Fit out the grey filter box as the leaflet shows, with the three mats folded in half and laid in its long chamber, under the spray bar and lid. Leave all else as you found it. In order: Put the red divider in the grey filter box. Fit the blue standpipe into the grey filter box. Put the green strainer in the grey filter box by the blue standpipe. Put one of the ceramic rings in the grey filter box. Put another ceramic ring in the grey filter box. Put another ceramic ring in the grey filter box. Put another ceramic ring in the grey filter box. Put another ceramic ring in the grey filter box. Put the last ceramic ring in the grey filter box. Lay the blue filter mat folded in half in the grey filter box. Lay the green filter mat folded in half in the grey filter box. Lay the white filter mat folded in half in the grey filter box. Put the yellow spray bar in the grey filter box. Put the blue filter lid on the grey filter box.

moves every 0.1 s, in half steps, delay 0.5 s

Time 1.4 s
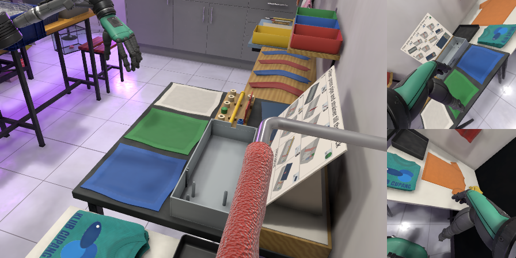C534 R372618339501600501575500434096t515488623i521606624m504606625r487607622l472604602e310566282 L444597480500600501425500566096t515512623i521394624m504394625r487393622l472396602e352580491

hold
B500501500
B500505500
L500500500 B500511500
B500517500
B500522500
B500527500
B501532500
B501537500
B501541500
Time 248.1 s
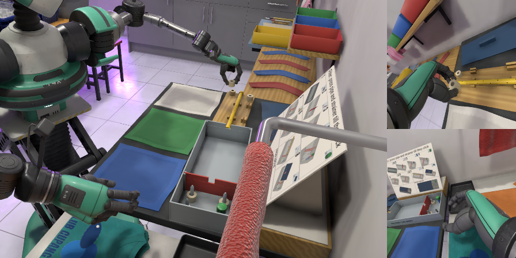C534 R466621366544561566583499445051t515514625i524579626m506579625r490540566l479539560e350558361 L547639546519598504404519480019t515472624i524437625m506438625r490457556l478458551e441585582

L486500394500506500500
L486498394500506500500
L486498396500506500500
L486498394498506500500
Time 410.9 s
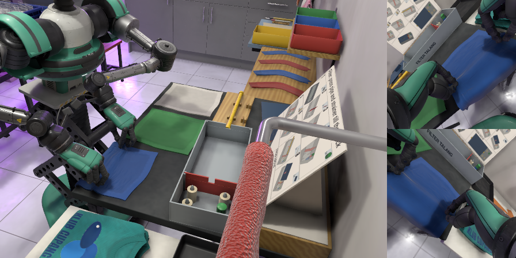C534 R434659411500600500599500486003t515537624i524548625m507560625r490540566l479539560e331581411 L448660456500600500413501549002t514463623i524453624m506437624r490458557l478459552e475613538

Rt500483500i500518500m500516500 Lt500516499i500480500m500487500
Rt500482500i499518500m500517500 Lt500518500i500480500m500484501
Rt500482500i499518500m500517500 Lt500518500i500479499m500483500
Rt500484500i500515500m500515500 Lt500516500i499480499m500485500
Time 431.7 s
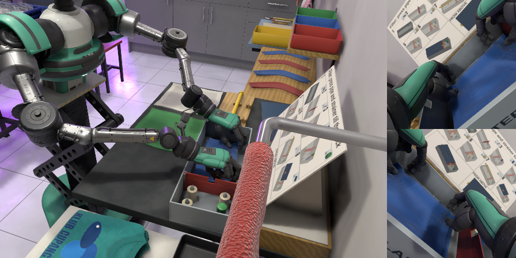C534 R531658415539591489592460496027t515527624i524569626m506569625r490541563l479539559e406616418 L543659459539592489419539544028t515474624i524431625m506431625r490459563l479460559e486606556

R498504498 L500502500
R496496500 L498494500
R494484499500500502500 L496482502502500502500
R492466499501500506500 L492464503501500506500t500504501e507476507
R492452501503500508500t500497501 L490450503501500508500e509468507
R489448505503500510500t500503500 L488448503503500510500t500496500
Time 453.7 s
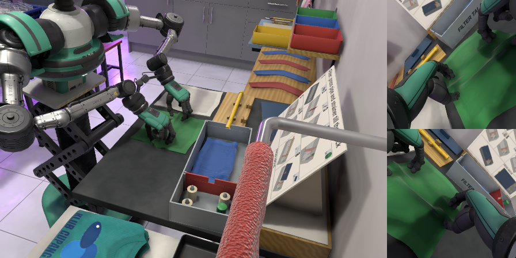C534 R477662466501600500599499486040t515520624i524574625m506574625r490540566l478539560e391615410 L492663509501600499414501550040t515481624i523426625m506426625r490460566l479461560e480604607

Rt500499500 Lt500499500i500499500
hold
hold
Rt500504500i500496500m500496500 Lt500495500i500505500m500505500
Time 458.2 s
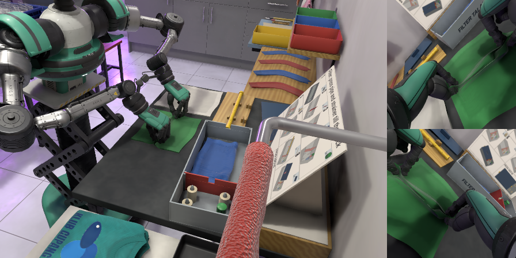C534 R477662466501600500599499486004t516528624i523546624m505548625r489543556l478542551e391615410 L492663509501600499413501550001t515468625i525454624m508450626r490457556l478458551e480604607

R500474500 L500472502
R500476500m500491495 L500476502
L500486500
hold
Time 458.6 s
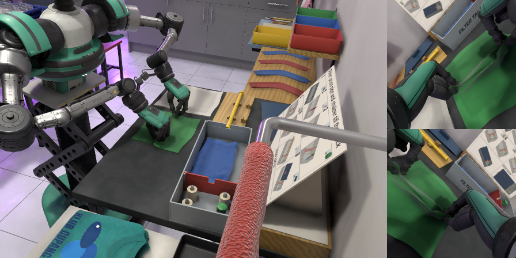C534 R477660466501600500599499486004t516528624i523546624m505547625r489543556l478542551e391614409 L492660509501600499414501551001t515468625i525454624m508451626r490457556l478458551e480603607

L500500500
hold
hold
hold
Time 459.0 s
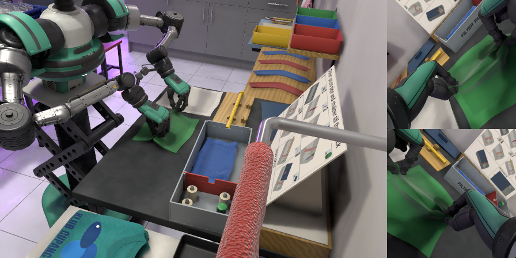C534 R477655466501600500599499486004t516528625i523546624m504547625r489543556l478542551e392613409 L492656509501600499414501551001t515468625i525454624m508451626r490457556l478458551e480601607

hold
R500486498 L500488500
R500470498500498502500 L500472498
R502452496 L500452498
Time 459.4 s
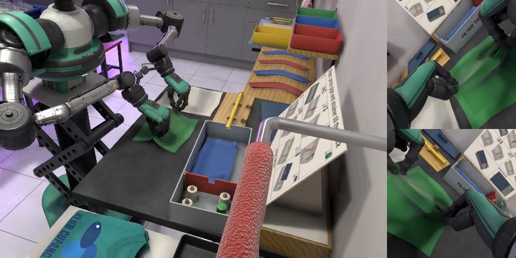C534 R477655466501600500599499486003t516528625i523546624m503546625r489543556l478542551e392613409 L492655509501600499414501551001t515468625i525454624m508451626r490457556l478458551e480601607

R503440494500498502500 L502442496502500502500
R505436490 L503438494
R505438486500498500500 L503438488e512474483
R506444479498498500500 L504442480500502500500e514474477
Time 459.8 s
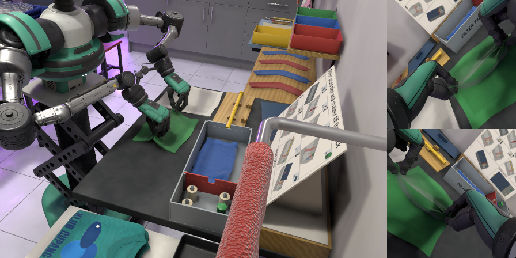C534 R477654466501600500599499486003t516528625i523546624m503546625r489543556l478542551e392613409 L492655509501600499414501551001t515468625i525454624m508451626r490457556l478458551e480601607

R509448469498498498500e495470489 L505448472500500498500
R512454459498498496500 L508456463498500496500
R513458451498498496500 L509460455499498494500
R513466447498498496500 L511466449499498494500
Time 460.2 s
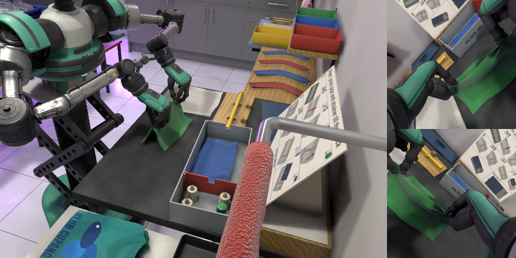C534 R478643465500600500599500487003t516528625i523547624m503546625r489543556l478542551e394609408 L492644508500600500414500551001t515468625i525454624m508451626r490457556l478458551e481597606

R516472443499498494500 L511472445499498494500
R516482441499496494500 L512480443499498494500
R518488439499496494500 L512488441499498494500
R518496437499498494500 L514494441497498494500
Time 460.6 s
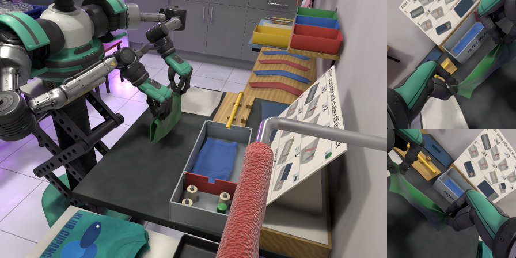C534 R479632459502600499599498489003t516528625i523547624m503546625r489543556l478542551e393603406 L493633503501600499414501551001t515468625i525454624m508451626r490457556l478458551e485593600

R518500437497498494500 L514498439497498494500e508494444
R518500437497498494500 L514500439497498492500
R518500439499498494500 L514500439499498492500
R515500449499498494500 L511500451499498494500
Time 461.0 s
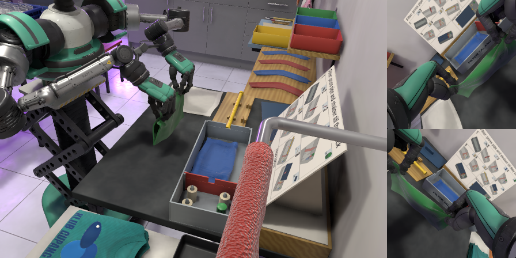C534 R483626446506600498599494491003t516529625i523547625m503546625r489543556l478542551e387600404 L496627490506600499413506549001t515468625i525454624m508451627r490457556l478458551e489592585

R512500463499498494500 L508502465498498496500
R506498480 L506500482
L503500494
hold
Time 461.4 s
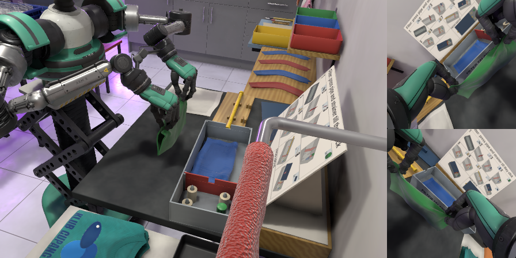C534 R486626435509600497599491493003t516529624i523547625m503546625r489543556l478542551e384600403 L499626479510599497413510548001t515468625i525454624m508450627r490457556l478458551e490591576

hold
hold
hold
hold
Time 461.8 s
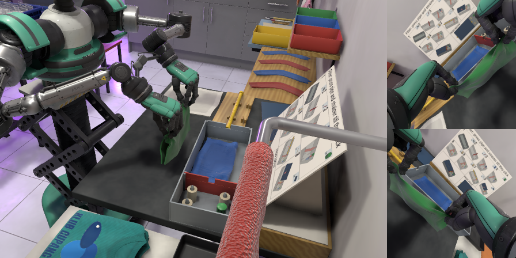C534 R489626427513599496599487494002t516529624i523547625m503546625r489543556l478542551e381600402 L501627471513599497412513547001t515468625i525454624m508450627r490457556l478458551e490591568

hold
hold
R500500500
hold
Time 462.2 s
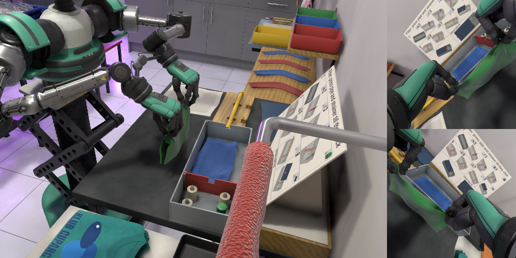C534 R489626427513599496599487494002t516529624i523547625m503546625r489543556l478542551e381600402 L501627471513599497413513547001t515468625i525454624m508450627r490457556l478458551e490591568

hold
hold
hold
hold
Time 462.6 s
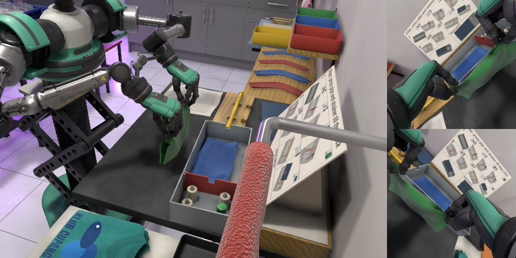C534 R489626427513599496599487494002t516529624i523547625m503546625r489543556l478542551e381600402 L501627471513599497413513547001t515468625i525454624m508450627r490457556l478458551e490591568

R506502499 L506502499
R515506495 L515506495498500498500
R525512492498500498500 L525512492
R531516491498500496500 L531516491498500496500
R535518491498500496500e520504506 L535518491
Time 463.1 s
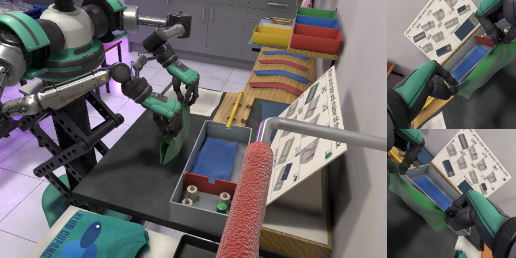C534 R489626427513599496599487494002t516529624i523547625m503546625r489543556l478542551e381600402 L501627471513599497413513547001t515468625i525454624m508450627r490457556l478458551e490591568

R535516491498500496500 L535516489498500496500
R535514489498500496500 L535514489498500496500
R535516489498500496500 L533516491498500496500
R535518489498500496500 L535518491498500496500
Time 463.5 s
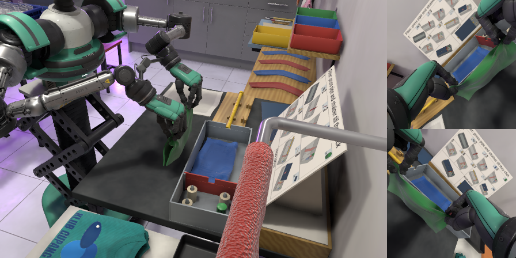C534 R493627426514599496599486494002t516529624i523547625m503546625r489543556l478542551e383601403 L505628470514599496413514547001t515468625i525454624m508450627r490457556l478458551e490592568

R533518491498498496500 L533518489498500496500
R531520491499500494500 L533518491499500494500e499502492
R531522491 L531520491e499502494
R529524493498500496500 L529524491498500496500e499506494
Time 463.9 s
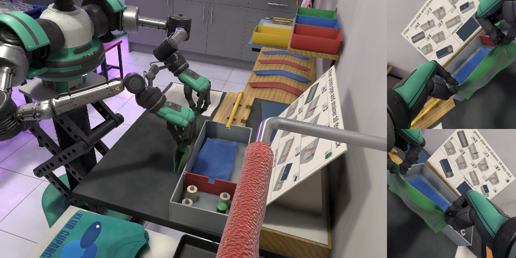C534 R500631423516599495598484494002t516529624i523547625m503546625r489543556l478542551e388602404 L512632468516599495413517546001t515468625i525454624m508450627r490457556l478458551e490593567

R529526493498500496500 L527526493498500496500
R527528493499500494500 L527528493498500496500
R527528493 L529528493498500496500
R525528494498500496500 L527530493498500496500
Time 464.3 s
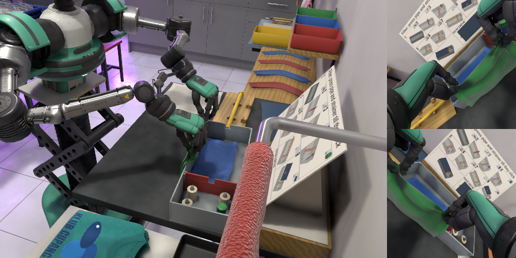C534 R507635421519598494598481494002t516529624i523547625m503546625r489543556l478542551e392605406 L519636466520598495414520546001t515468625i525454624m508450627r490457556l478458551e489595566

R525530494498500496500 L525528492498500496500
R525530494499500494500 L525530492499500494500
R525530492499500494500 L525530494499500494500
R527528495499500494500 L525530494497500494500
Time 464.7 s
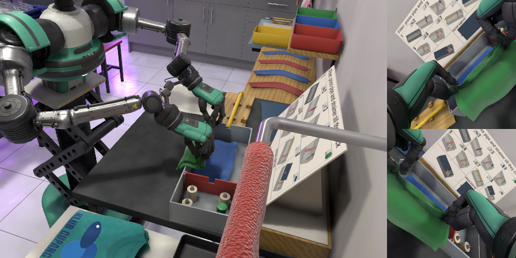C534 R513640419522597493597478494002t516529624i523548625m503546625r489543556l478542551e396607409 L525641464522597494414522546001t515468625i525454624m508450627r490457556l478458551e489597564

R527528495499500494500 L525528492497500494500
R527526495497500492500 L527528493497500492500
R527524491497500490500 L529522493497500492500
R531520491497500488500 L531520491497500490500e495508487
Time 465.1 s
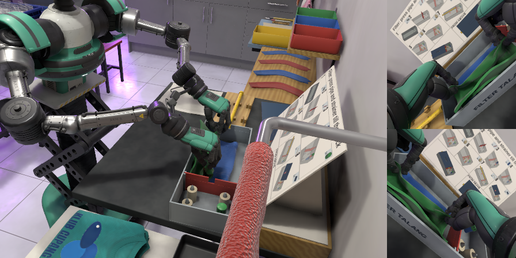C534 R518647418524597493597475495002t516529624i523547625m503546625r489543556l478542551e400610411 L530648462525597494415525546001t515468625i525454624m508450627r490457556l478458551e488600562

R531516491497500488500 L531516491497500488500e495504485
R527512495497500490500 L527512493497500490500
R520510496497500492500 L520508496497500492500
R510506497498500496500 L510504497
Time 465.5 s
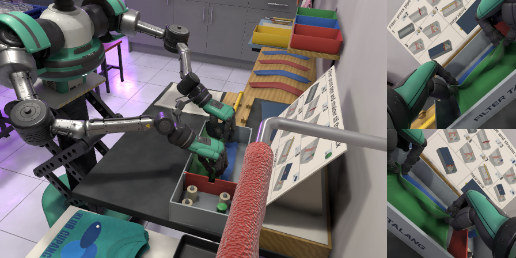C534 R524653416529595491595471495002t516530624i523547625m503546625r489543556l478542551e403613414 L536654461530595492416530545001t515468625i525454624m508450627r490457556l478458551e487603560

hold
hold
hold
R496496500500500502500 L498494502502500502500
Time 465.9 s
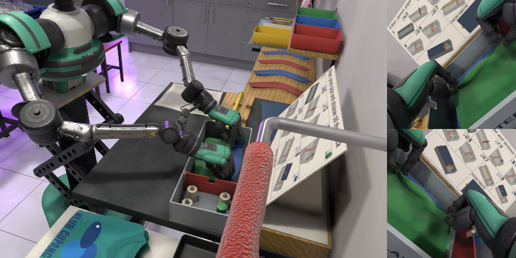C534 R530655415536593490593464496002t516530624i523548625m503546625r489543556l478542551e406615417 L542656459536593490418536545001t515468625i525454624m508450627r490457556l478458551e486604557

R492486501502500504500 L492486503502500504500
R485476505503500508500 L483476504501500508500
R479468506503500510500 L479470506503500510500
R475464506503500510500 L475464508503500510500
R473464507503500510500e488476481 L475464508503500510500
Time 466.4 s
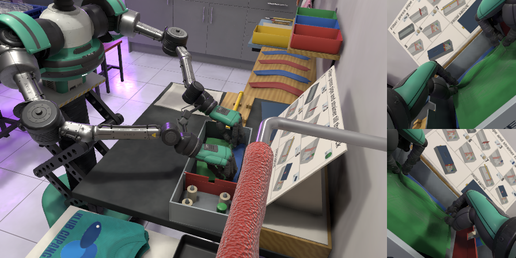C534 R531656414537592489593463496002t516530624i523548625m503546625r489543556l478542551e407615418 L543657459537592489419538545001t515468625i525454624m508450627r490457556l478458551e486605557

R473466507503500510500 L473466507503500510500
R475466508503500510500 L475468508503500510500
R473468507503500510500 L473468509503500510500e505476509
R473468509501500510500 L473468509503500508500
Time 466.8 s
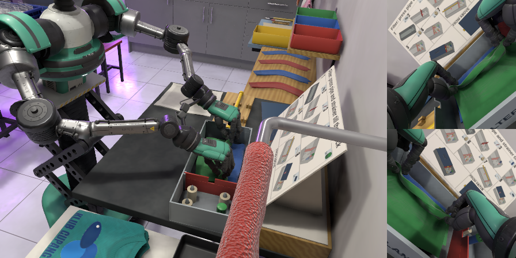C534 R528651415531595491595468495002t516530624i523548625m503546625r489543556l478542551e406613416 L540652460532594491417532545001t515468625i525454624m508450627r490457556l478458551e487603559

R471468509501500510500 L471468509503500508500
R473470509503500510500 L471470509503500510500
R471472507503500510500 L471472509503500510500
R469476509503500510500 L471478511503500510500
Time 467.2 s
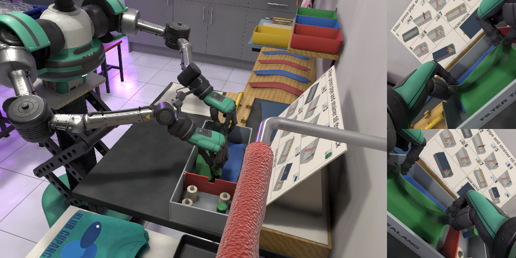C534 R522644417525597493597475495002t516530624i523547625m503545624r489543556l478542551e404609413 L534645461525597493415526546001t515468625i525454624m508450627r490457556l478458551e488600561

R465482509503500510500 L467482511503500510500
R465488509503500510500 L465486511503500510500
R469492507503500508500 L469492509503500508500
R477494506501500506500m502494497 L477494508503500506500
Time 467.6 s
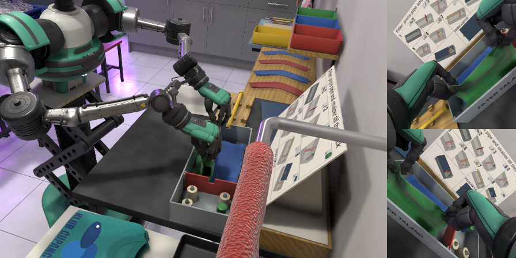C534 R516638419518598494598482494002t516529624i523547625m503545624r489543556l478542551e401606411 L528639463519598494413519546001t515468625i525454624m508450627r490457556l478458551e489596563

R488496503
L496498502
hold
hold
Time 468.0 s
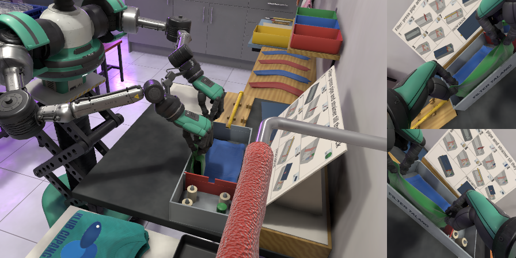C534 R509635421512599496599488494002t516529624i523547625m503545624r489543556l478542551e398604409 L521636465512599496412512546001t515468625i525454624m508451627r490457556l478458551e489595564

hold
hold
hold
hold
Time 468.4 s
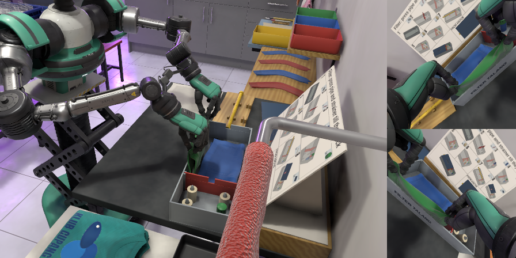C534 R507635422510599496599490494002t516529625i523547625m504545624r489543556l478542551e397603408 L519635466510599497412510546001t515468625i525454624m508451627r490457556l478458551e489594565

hold
hold
hold
hold
